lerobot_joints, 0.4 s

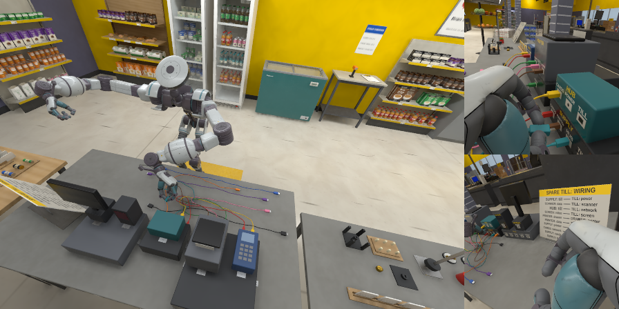R joints 114 97 -66 91 145 -77 -4, 564 -558 307, -21 73 -65, 96 27 0, 10, tips 24 36 133, 26 80 135, 9 54 92. L joints 133 37 -108 100 40 -105 160, 889 263 120, 61 16 -77, -1 -98 -21, 0, tips 22 -43 133, 28 -70 136, 9 -56 79. Torso joints 294. Base. Camera 1386 664 1013, -74 -10 -67, -21 97 9
{"right_j1.pos": 113.9, "right_j2.pos": 96.8, "right_j3.pos": -66.1, "right_j4.pos": 91.2, "right_j5.pos": 145.1, "right_j6.pos": -77.0, "right_j7.pos": -3.6, "right_grip.pos": 9, "right_thumb_x.pos": 24.2, "right_thumb_y.pos": 36.3, "right_thumb_z.pos": 132.8, "right_index_x.pos": 26.0, "right_index_y.pos": 79.9, "right_index_z.pos": 134.9, "right_middle_x.pos": 8.9, "right_middle_y.pos": 54.2, "right_middle_z.pos": 92.2, "left_j1.pos": 133.1, "left_j2.pos": 37.1, "left_j3.pos": -108.4, "left_j4.pos": 99.5, "left_j5.pos": 40.1, "left_j6.pos": -104.7, "left_j7.pos": 159.8, "left_grip.pos": 0, "left_thumb_x.pos": 22.3, "left_thumb_y.pos": -42.9, "left_thumb_z.pos": 133.2, "left_index_x.pos": 27.6, "left_index_y.pos": -70.0, "left_index_z.pos": 136.1, "left_middle_x.pos": 8.8, "left_middle_y.pos": -56.0, "left_middle_z.pos": 79.1, "t1.pos": 294.4, "forward.pos": 0.0, "left.pos": 0.0, "turn_left.pos": 0.0}

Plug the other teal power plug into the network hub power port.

{"right_j1.pos": 113.9, "right_j2.pos": 96.7, "right_j3.pos": -66.0, "right_j4.pos": 91.1, "right_j5.pos": 145.1, "right_j6.pos": -77.1, "right_j7.pos": -3.6, "right_grip.pos": 9, "right_thumb_x.pos": 24.3, "right_thumb_y.pos": 36.4, "right_thumb_z.pos": 132.8, "right_index_x.pos": 26.3, "right_index_y.pos": 80.6, "right_index_z.pos": 134.5, "right_middle_x.pos": 8.9, "right_middle_y.pos": 54.2, "right_middle_z.pos": 92.3, "left_j1.pos": 132.2, "left_j2.pos": 37.0, "left_j3.pos": -109.6, "left_j4.pos": 91.5, "left_j5.pos": 39.9, "left_j6.pos": -105.7, "left_j7.pos": 159.9, "left_grip.pos": 0, "left_thumb_x.pos": 27.2, "left_thumb_y.pos": -66.0, "left_thumb_z.pos": 119.7, "left_index_x.pos": 31.6, "left_index_y.pos": -47.0, "left_index_z.pos": 120.6, "left_middle_x.pos": 8.8, "left_middle_y.pos": -55.4, "left_middle_z.pos": 79.3, "t1.pos": 293.1, "forward.pos": 0.0, "left.pos": 0.0, "turn_left.pos": 0.0}
